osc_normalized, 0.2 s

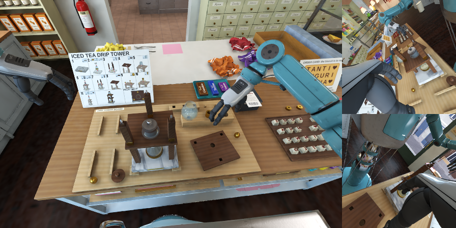R 436 -237 1017, 0 1 -100, -40 92 1, 93, tips 15 -7 124, 24 101 126, 6 101 126. L 469 304 1123, 0 0 -100, -26 97 0, 66, tips 15 -6 124, 24 -87 125, 6 -87 125. Base. Camera 118 -7 1440, 63 -6 -78, -10 -100 0

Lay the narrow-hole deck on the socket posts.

[-0.061, -0.014, -0.185, 0.006, 0.001, 0.367, -0.90, 0.000, 0.000, 0.000, 0.000, 0.000, 0.000, 0.000, 0.000, 0.000, 0.000, 0.000, 0.000, 0.000, 0.000, 0.000, -0.38, 0.000, 0.000, 0.000, 0.000, 0.000, 0.000, 0.000, 0.000, 0.000, 0.000, 0.000, 0.000]
